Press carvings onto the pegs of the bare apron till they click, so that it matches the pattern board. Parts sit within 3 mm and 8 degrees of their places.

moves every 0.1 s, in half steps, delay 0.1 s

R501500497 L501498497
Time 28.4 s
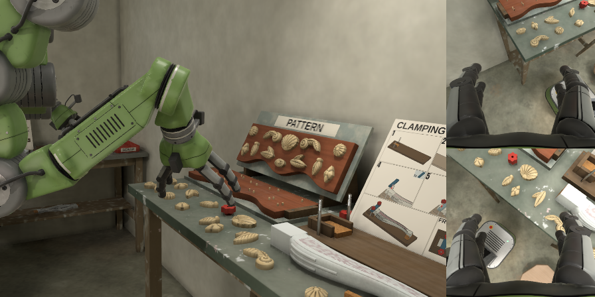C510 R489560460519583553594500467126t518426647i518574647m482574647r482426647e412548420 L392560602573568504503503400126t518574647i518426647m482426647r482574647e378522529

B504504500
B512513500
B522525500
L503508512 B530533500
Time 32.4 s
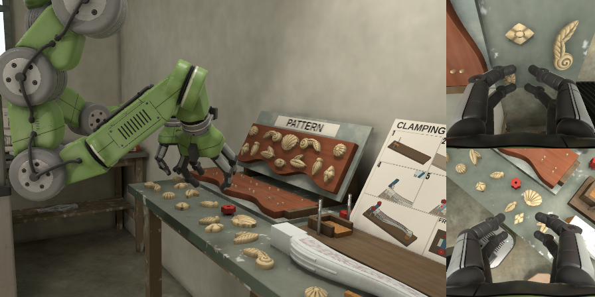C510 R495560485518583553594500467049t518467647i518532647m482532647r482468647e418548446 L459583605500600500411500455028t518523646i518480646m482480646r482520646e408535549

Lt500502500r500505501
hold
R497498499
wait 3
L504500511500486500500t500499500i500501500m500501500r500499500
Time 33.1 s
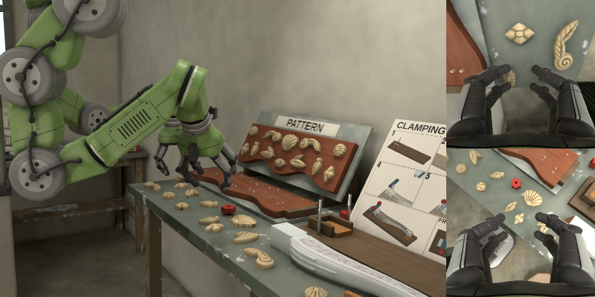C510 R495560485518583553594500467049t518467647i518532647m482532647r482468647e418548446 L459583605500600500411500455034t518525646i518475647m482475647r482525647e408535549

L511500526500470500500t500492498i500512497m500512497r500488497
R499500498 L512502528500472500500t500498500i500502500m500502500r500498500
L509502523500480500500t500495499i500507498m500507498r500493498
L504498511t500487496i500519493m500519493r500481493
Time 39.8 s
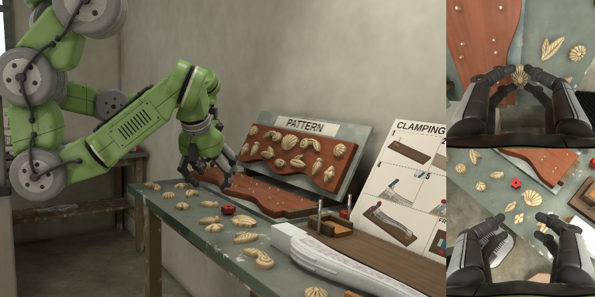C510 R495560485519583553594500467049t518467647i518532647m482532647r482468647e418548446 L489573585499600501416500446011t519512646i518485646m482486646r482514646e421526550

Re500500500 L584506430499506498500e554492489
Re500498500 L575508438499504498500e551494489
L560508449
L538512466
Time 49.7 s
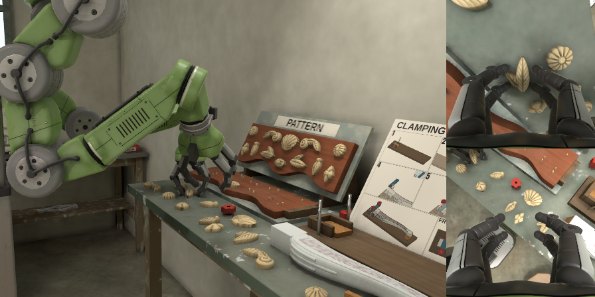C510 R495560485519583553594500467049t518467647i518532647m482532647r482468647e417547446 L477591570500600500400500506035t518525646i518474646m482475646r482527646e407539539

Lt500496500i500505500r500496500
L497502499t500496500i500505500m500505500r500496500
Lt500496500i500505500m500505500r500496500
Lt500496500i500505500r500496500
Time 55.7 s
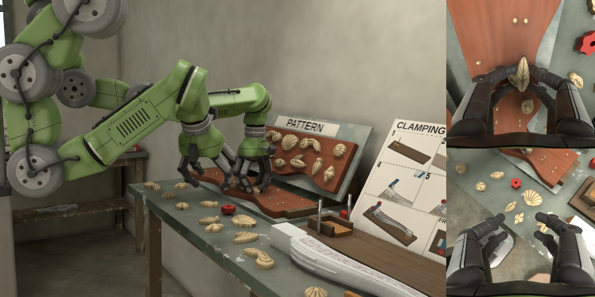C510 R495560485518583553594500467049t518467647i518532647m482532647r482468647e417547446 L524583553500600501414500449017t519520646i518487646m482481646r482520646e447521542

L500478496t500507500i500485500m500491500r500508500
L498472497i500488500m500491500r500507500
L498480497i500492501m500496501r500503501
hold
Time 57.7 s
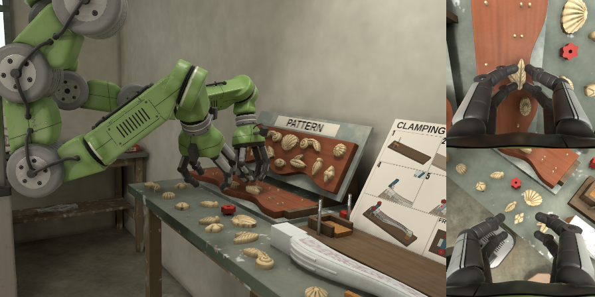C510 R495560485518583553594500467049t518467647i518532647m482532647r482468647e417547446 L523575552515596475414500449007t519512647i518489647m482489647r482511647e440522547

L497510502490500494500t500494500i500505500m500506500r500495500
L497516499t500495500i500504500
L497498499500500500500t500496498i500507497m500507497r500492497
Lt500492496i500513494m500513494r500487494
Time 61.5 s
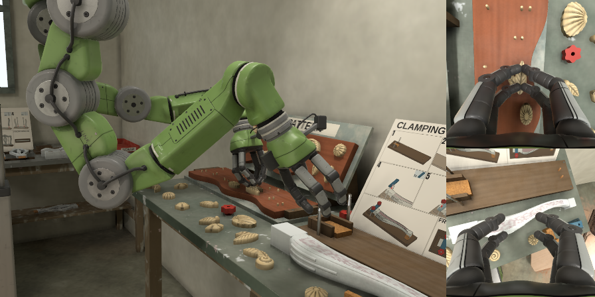C510 R547559440556583496526478406050t518467646i518533647m482533647r482467647e450552447 L523579552520593469414501448000t519507646i518494646m482494644r482508645e438524548

hold
Lr500494499
L496526500i500503499r500494500
L491496501t500504499i500497500m500497501r500500501
L480464502498502501500t500514500i500486501m500486502r500512502
L456442507503506498500t500520500i500478501m500479501r500521501
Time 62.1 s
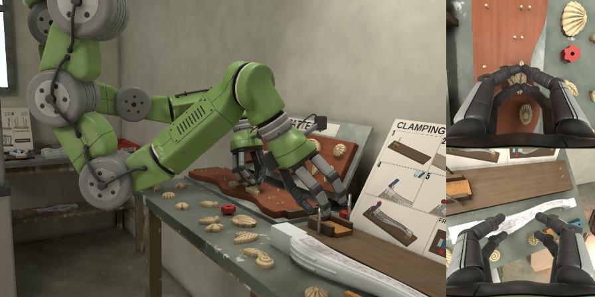C510 R548559440556583496526478406050t518467646i518533647m482533647r482467647e450552447 L523578552519593469414500449000t519508646i518494646m482493645r482507646e438524548

L423440510509512499500
L398460511515520503500i500489500r500511500
Re500498500 L388480515521528504500m500496500e431512480
L387496517523532507500t500500501r500501500e431518478
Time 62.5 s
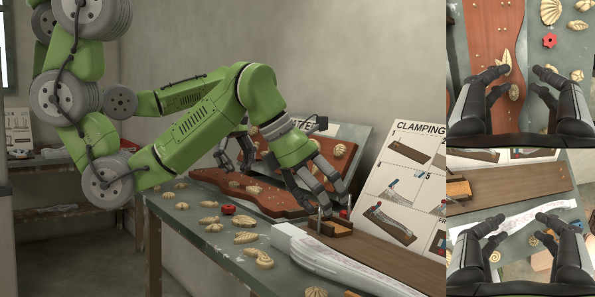C510 R548559440556583496526478406050t518467646i518533647m482533647r482467647e450552447 L509568555517595474410504456037t519527646i518474647m482474646r482526647e426523545

L388506519524534509500
L391518520525534511500i500501500m500501500r500499500
L390526518523534512500t500499500
L389530516519530512500
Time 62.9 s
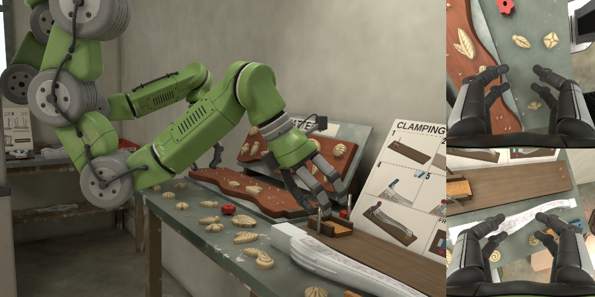C510 R548559440556583496526478406050t518467646i518533647m482533647r482467647e450552447 L484569559508599489402506480038t519527647i518473647m482473646r482527647e409527540

L395536515515524510500t500499500i500501500m500501500r500499500
L419548512510514508500t500499500
L447556508
L473550505
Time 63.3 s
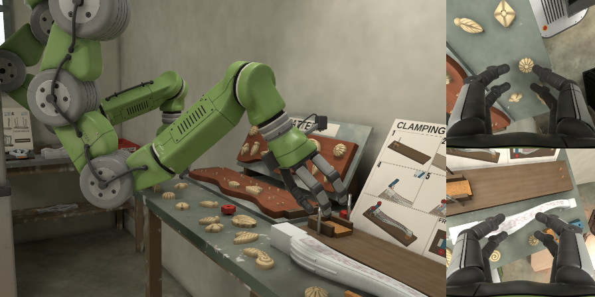C510 R548559440556583496526478406050t518467646i518533647m482533647r482467647e450551447 L463577562501600499400501498036t519526647i518474647m482474646r482526646e393533534

L490536503
L498518501
hold
hold
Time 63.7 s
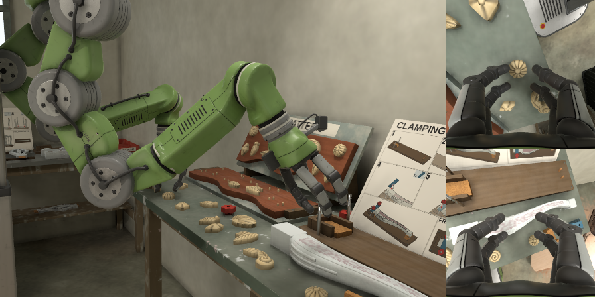C510 R548559440556583496526478406050t518467646i518533647m482533647r482467647e450551447 L460586563500600500400500498036t519526647i518474647m482474646r482526646e391536532

hold
hold
hold
hold
L499502498
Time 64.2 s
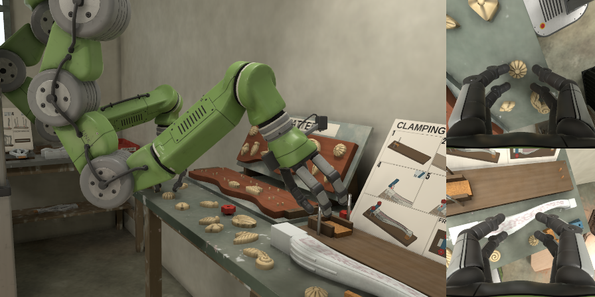C510 R548559440556583496526478406050t518467646i518533647m482533647r482467647e450552447 L460586563500600500400500498036t519526647i518474647m482474646r482526646e390536532

hold
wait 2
L498500501
L501504502
L503508501502502499500
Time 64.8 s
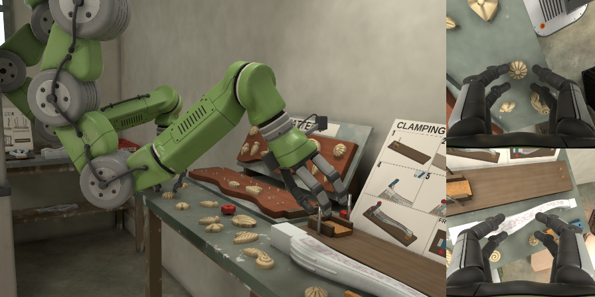C510 R548559440556583496526478406050t518467646i518533647m482533647r482467647e450552447 L460586563500600500400500498036t519526647i518474647m482474646r482526646e390536532

L502508499
L502508499
L500508500
L497510499
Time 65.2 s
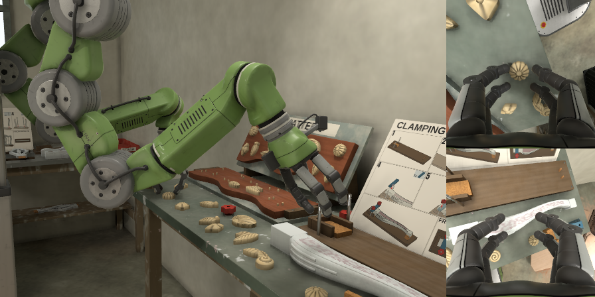C510 R548559440556583496526478406050t518467646i518533647m482533647r482467647e450552447 L461588563500600500400500499036t519526647i518474647m482474646r482526646e391537532

L497510499
L499510498
L500508500
L498506501
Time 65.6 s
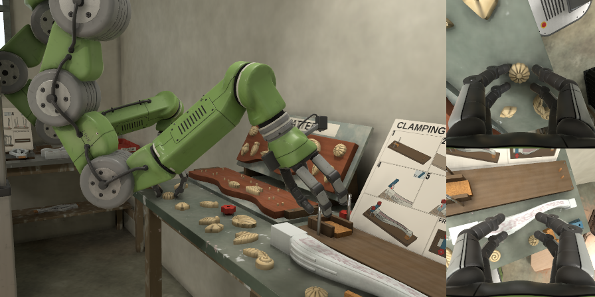C510 R548559440556583496526478406050t518467646i518533647m482533647r482467647e450552447 L461590563500600500400500499036t519526647i518474647m482474646r482526646e391538532

hold
hold
Lt500497500i500503500m500502500r500498500
Lt500495500i500505500m500504500r500495500
Lt500495500
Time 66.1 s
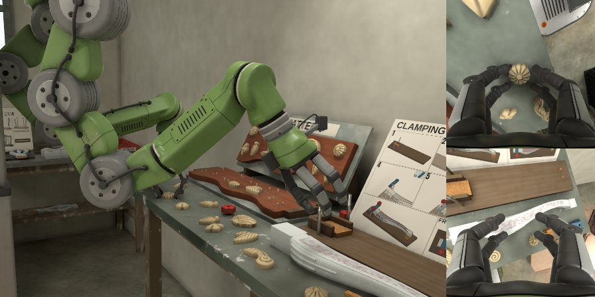C510 R548559440556583496526478406050t518467646i518533647m482533647r482467647e450552447 L461591563500600500400500499033t519525647i518475647m482475646r482525646e391538532

Lt500495500i500505500m500504500r500495500
Lt500495500i500505500m500504500r500495500
Lt500495500i500505500m500504500r500495500
Lt500495500i500505500m500504500r500495500
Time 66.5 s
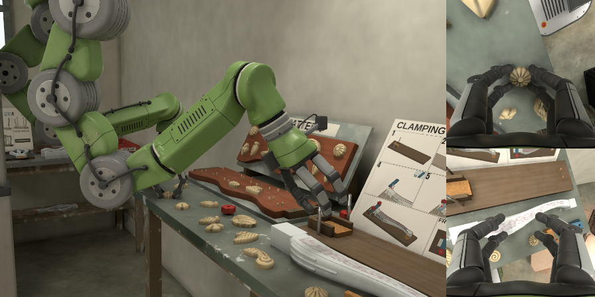C510 R548559440556583496526478406050t518467646i518533647m482533647r482467647e450552447 L461591563500600500400500499022t519519647i518481647m482480646r482519646e391538532

Lt500495500i500505500m500504500r500495500
Lt500499500i500500499m500501500r500501500
Lt500495498i500508497m500507498r500493497
Lt500490496i500516494m500514495r500485494
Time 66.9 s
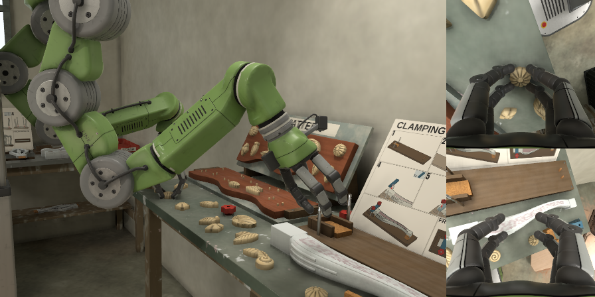C510 R548559440556583496526478406050t518467646i518533647m482533647r482467647e450552447 L461591563500600500400500499018t519516647i518482647m482481647r482517647e391538532

Lt500486494i500521491m500519492r500479491
L500496500i500519492r500481492
Re500498500 L500478500r500481492e504500502
L500456504t499490495
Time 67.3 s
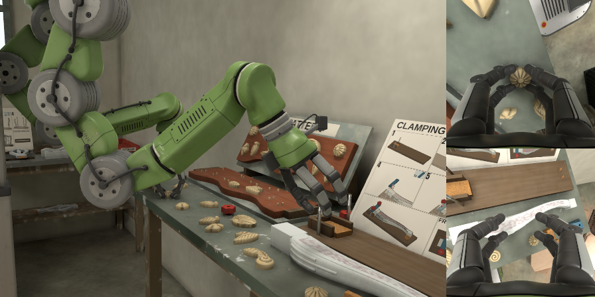C510 R548559440556583496526478406050t518467646i518533647m482533647r482467647e450552447 L461590563500600500400500499011t519513646i518485646m482485645r482515646e391538532

L505434513
R497498499 L515424526500502500500
L530440552500504500500
L545462578500506500500
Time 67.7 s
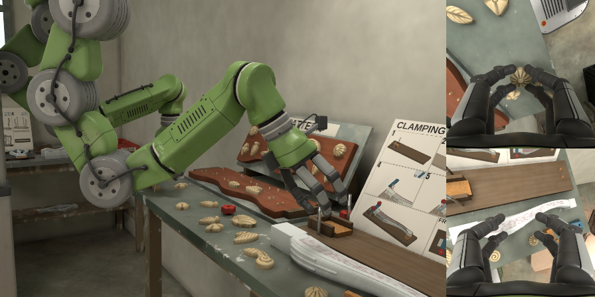C510 R548559440556583496526478406050t518467646i518533647m482533647r482467647e450551447 L464576567501600501400501500011t519512645i518485645m482485645r482515646e395534534

L555478590500506500500
L558486596500506500500
L557492597500508500500
L556494595502508499500
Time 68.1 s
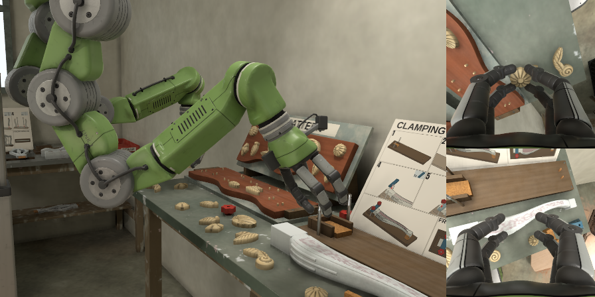C510 R548559440556583496526478406050t518467646i518533647m482533647r482467647e450551447 L476572587500600499400500505012t519513645i518485645m482485645r482515646e411530545

L556498592503508498500
L556502592503508498500
L556504592503506498500
L555506590503504498500
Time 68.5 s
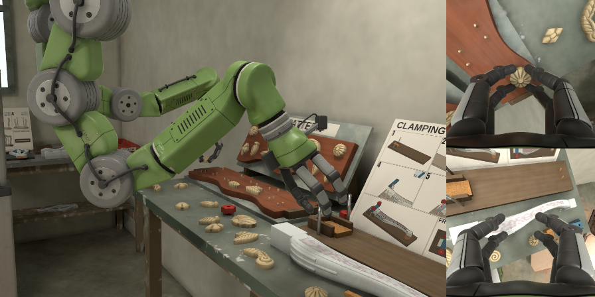C510 R548559440556583496526478406050t518467646i518533647m482533647r482467647e450551447 L489572608499600499401499511012t519513645i518485645m482485645r482515646e428525560

L548508578
L537508564502502496500
L524512541
L512514521
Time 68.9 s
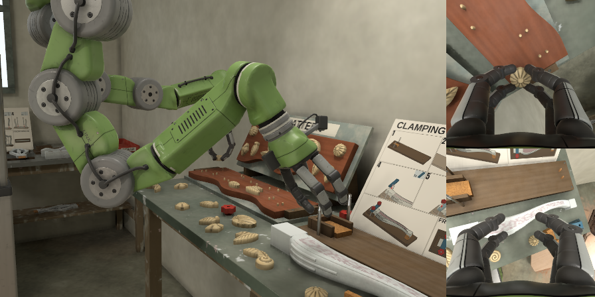C510 R548559441556583496526478406050t518467646i518533647m482533647r482467647e450551447 L499575625499600499401500512012t519513645i518485645m482485645r482515646e441517575

L504512507
hold
hold
L499500498502500499500
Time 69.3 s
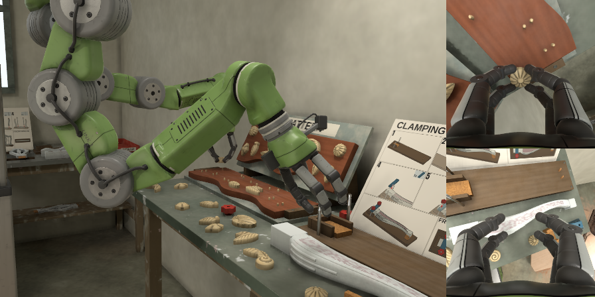C510 R548559440556583496526478406050t518467646i518533647m482533647r482467647e450551447 L500576626500600500401500512012t519513645i518485645m482485645r482515646e441517575

hold
hold
Re493490500 L501502495500496500500t499492497i501515494m501514494r501483493e503488501
L503508494500490500500t499494498i501512496m501511496r501487495e503488498
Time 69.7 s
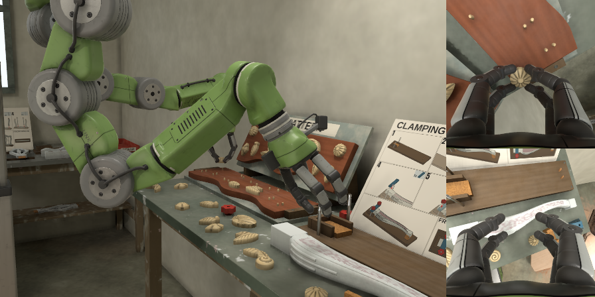C510 R548559440556583496526478406050t518467646i518533647m482533647r482467647e450551447 L500577626500600500401500512012t519513645i518485645m482485645r482515646e441518575

L503510494500488500500t499496499i501509497m501508497r501489496e503496498
L502514492500490500500t499497499i501507498m501506498r501491497e503504498
L503512494i501506498m501505498r501492497e503504498
L501514497500498500500t499497499i501505498m501505498r501493497e503504501
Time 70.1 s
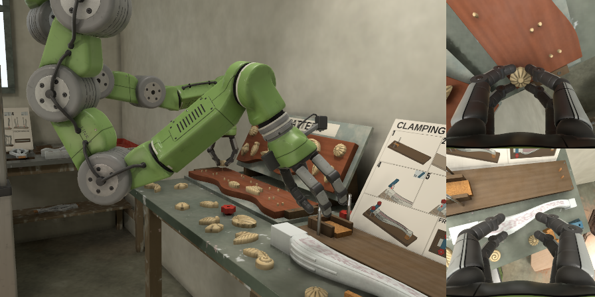C510 R548559440556583496526478406050t518467646i518533647m482533647r482467647e449550448 L501579624500600500400500505013t519514646i518485646m482484646r482515646e442517575

L499512498i501505499m501504499r501494498e501506502
L497512499t499498499i501504499m501504499r501494498
L497512499i501504499m501504499r501494498
L498514497i501504499m501504499r501495499
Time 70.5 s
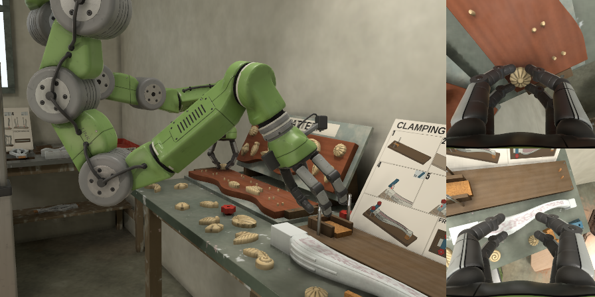C510 R548559440556583496526478406050t518467646i518533647m482533647r482467647e449551448 L501582624500600500400500504014t519514646i518484646m482483646r482516646e442518575

L499514498t499498500i501504499m501503499r501495499
Lt499499500i501504499m501503499r501495499
Li501503499m501503499r501495498
Li501503499m501503499r501495498
Li501502500m501502500r501496499
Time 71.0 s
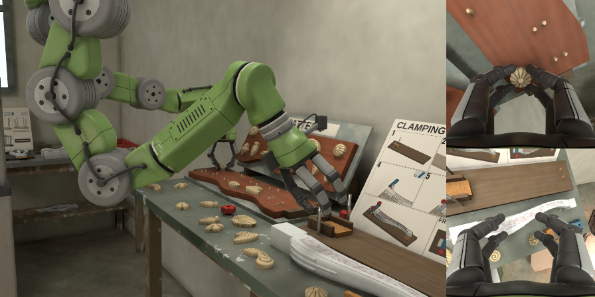C510 R548559440556583496526478406050t518467646i518533647m482533647r482467647e449551448 L501583624500600500400500504014t519515646i518484646m482483646r482516646e442518575

L498504497t500499500i500501500m500501500r500498500
L498500497t500501500i500499500m500499500r500500501
L499498498i500499500m500499500r500501500
L499492498t500502500i500498500m500498500r500502500
L498478497t500503500i500497500m500497500r500502500
L496468498t500506500i500494500m500494500r500505500
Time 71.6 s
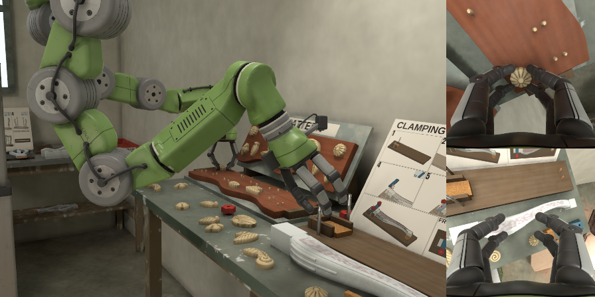C510 R548559440556583496526478406050t518467646i518533647m482533647r482467647e449551448 L501583624500600500400500504018t519517646i518483646m482482646r482518647e442518575

L497476499t500506500i500495500
Lm500497501
hold
hold
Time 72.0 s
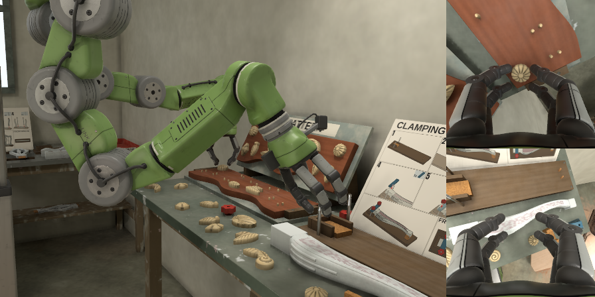C510 R548559440556583496526478406050t518467646i518533647m482533647r482467647e449551448 L501578624500600500400500504029t519523647i518478646m482477646r482523647e442517574

L499490498503504498500t499497500i500502500m500502500r500497500
L497482499506508494500t499495500i500505500m500505500r500495500
L497486499511514491500m500505500r500495500
L498492501519520489500t500495500i500505500m500505500r500495500
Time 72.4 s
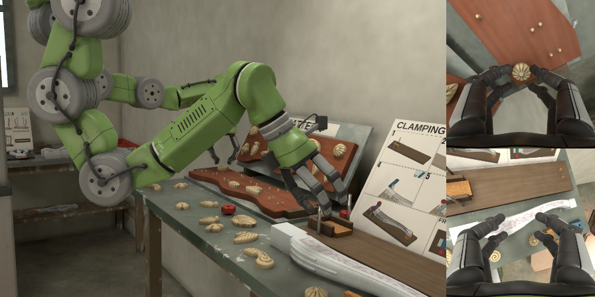C510 R548559440556583496526478406050t518467646i518533647m482533647r482467647e449551448 L501576625503600503400503508024t518520647i518480646m482479647r482520647e439519572

L499494503525526488500t500495500i500505500m500505500r500495500
L499494503529530486500t500497499i500504499m500505499r500496499
L499494503533532485500t500493497i500510496m500511496r500489496
L498496504536534486500t500499499i500502499m500503499r500497499
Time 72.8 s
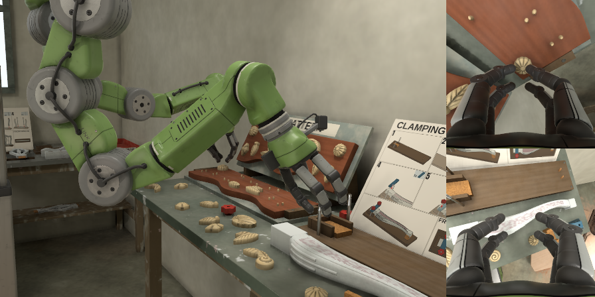C510 R548559440556583496526478406050t518467646i518533647m482533647r482467647e449551447 L502575626514597518404508527014t518515646i518485646m482484647r482516647e434527566

L497496502538534489500t500495499i500507498m500507498r500492498
L498498501539530491500t500492498i500511496m500511496r500489496
L498504501533524492500t500502501i500498501m500499501r500502501
L497510499526520494500t500505502i500493503m500493503r500508503
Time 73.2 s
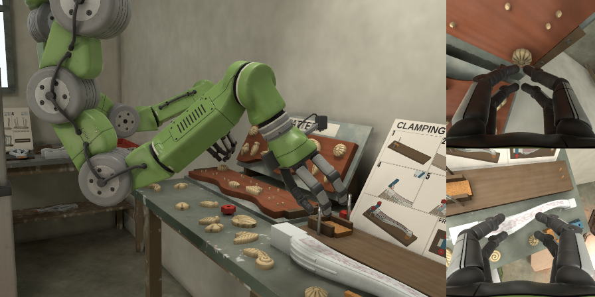C510 R548559440556583496526478406050t518467646i518533647m482533647r482467647e449551447 L502574627530586541416504554000t518508644i518494643m482493644r482506644e423539556

L497518499517512497500r500508503
L497524499
L500524500
L497530499
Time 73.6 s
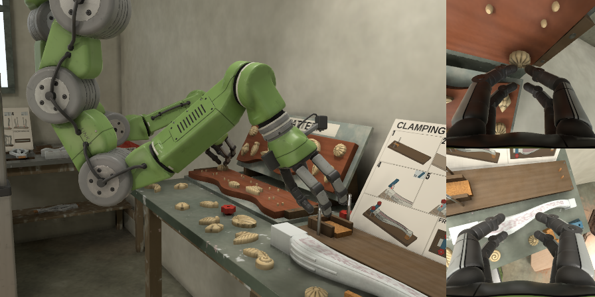C510 R548559440556583496526478406050t518467646i518533647m482533647r482467647e449550448 L503577627535581547420500560010t518514646i518487645m482486647r482514646e420542553

L496536500i500497502
L494538501i500495503
L494538501i500494504
Li500493505
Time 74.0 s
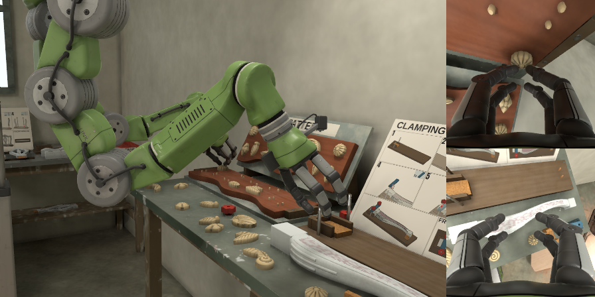C510 R548559440556583496526478406050t518467646i518533647m482533647r482467647e449550448 L503578627536580547420501560009t518515646i518489643m482486647r482514647e420542553

Li500492506
hold
R500500504497498499500t500503500i500497500m500497500r500503500 L492534502t501502501i500487507m500497500r500503500
R497506495493490500500t500505500i500495500m500495500r500505500 L492508502t501503501i500485507
R494512485485480502500i500495500m500495500r500505500 L491474501t501503500i500484507m500497500r500503500
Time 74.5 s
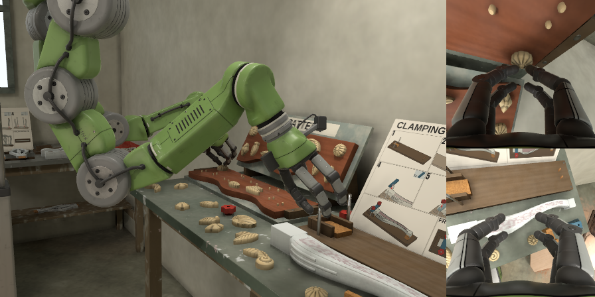C510 R547559439556582496527477407047t518468647i518532647m482532647r482468647e449551448 L503577627536581547420501560011t518516647i518489645m482485647r482515647e420542553

R491516477475468501500t500505500i500495500m500495500r500505500 L493434500497500499500t500501500i500485505
R488518472467460503500t500508498i500488497m500488497r500512497 L496396500498500492500i500500499
R488518468465456511500t500502500i500498500m500498500r500502500 L491390496497502490500i500506497
R489518469467454519500 L489390493494502490500i500508496
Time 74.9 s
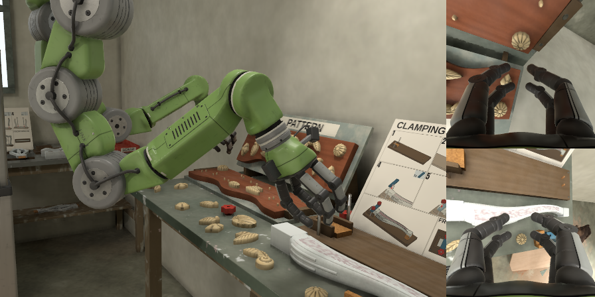C510 R546563435555583494550461423031t518476646i518523646m482523646r482477646e446552448 L502562627538581545420504560026t519518647i518476650m482483647r482517647e420539554

R491518473470450527500 L481400488492502491500
R494518478473448532500 L469418483493502492500
R497520479479446535500 L455450475494500494500e478500490
R496520477483446535500 L447482469e466514478
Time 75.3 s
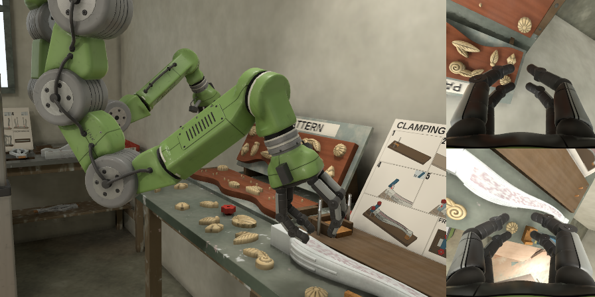C510 R544568429539592493582462458035t518474646i518525647m482525647r482475647e453551446 L497543624544580541422512561019t519518647i518482647m482482647r482517647e420534556

R494522478487444533500 L454502473499500498500e469516479
R492524479490444534500 L471510482
R495528480493444532500
R496534481497444527500 L496502498498500501500
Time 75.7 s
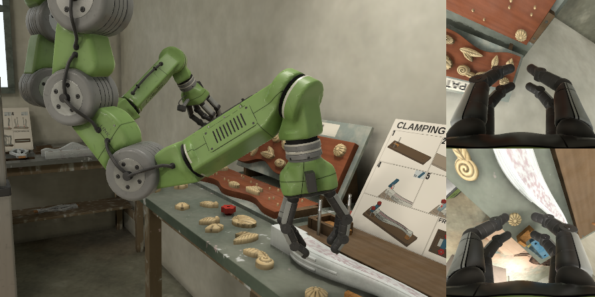C510 R542574424516599497599484501035t518474646i518525647m482525647r482475647e464546443 L489543619546579541422513561019t519518647i518482647m482482647r482517647e413537552

R497538483501454522500e526486489 L498500501e501500502
R495540484501468518500
R493536488501484509500
R493530492499494503500
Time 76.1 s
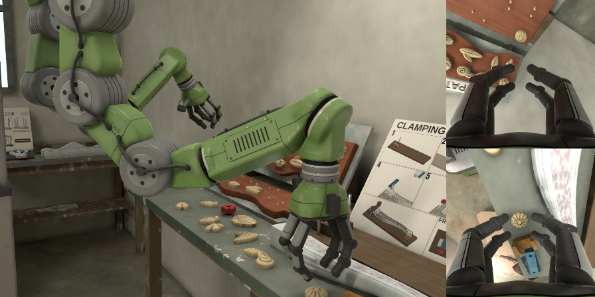C510 R541583421501600500595499532035t518474646i518525647m482525647r482475647e470544440 L490543619545580540422513561019t519518647i518482647m482482647r482517647e413537552

R495514496
hold
hold
hold
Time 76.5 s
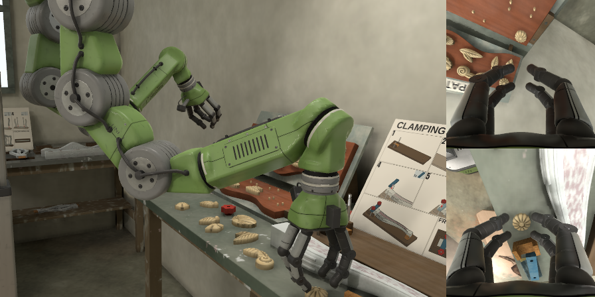C510 R541585420500600499595500532035t518474646i518525647m482525647r482475647e470545440 L489543619545580540422513561019t519518647i518482647m482482647r482517647e413537552

hold
R497500499t500502500i500498500m500498500r500502500
R499504498t500504499i500494498m500494498r500506498
R498506497t500502500i500498500m500499500r500501500
R498508497503500501500
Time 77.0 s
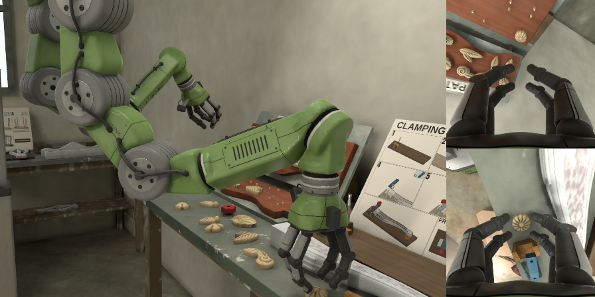C510 R541586420501600500595500532030t518477646i518522646m482522646r482478646e470545440 L489543619545580540422513561019t519518647i518482647m482482647r482517647e413537552

R498508497i500502501m500502501r500498501
R499508498
R498508501
R498510501
